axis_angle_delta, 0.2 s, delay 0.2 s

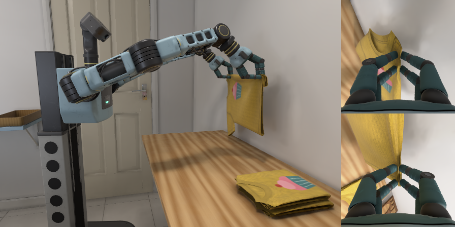R 755 -172 1146, 74 0 -67, 67 0 74, 1, tips 19 -9 128, 19 8 129, -19 10 129, -19 -7 129. L 751 185 1146, 74 1 -67, 67 0 74, 0, tips 18 10 129, 19 -7 128, -19 -8 129, -19 9 129. Base. Camera 377 -1015 1140, 4 98 -17, 100 -4 0

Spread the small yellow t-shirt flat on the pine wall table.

right position: 0.3 -0.5 0.0; rotation: -0.70 -0.70 0.12 0.1; gripper: 0.0; thumb: -0.1 1.9 -1.1; index: 0.0 -3.0 -2.1; middle: 0.0 -3.2 -2.1; ring: 0.0 3.0 -2.1
left position: 0.4 -0.6 0.0; rotation: 0.00 -0.98 -0.19 0.5; gripper: 0.0; thumb: 0.1 -2.1 -1.2; index: 0.0 2.9 -2.1; middle: 0.0 3.0 -2.1; ring: 0.0 -3.1 -2.1
base: -0.2 0.1 0.2
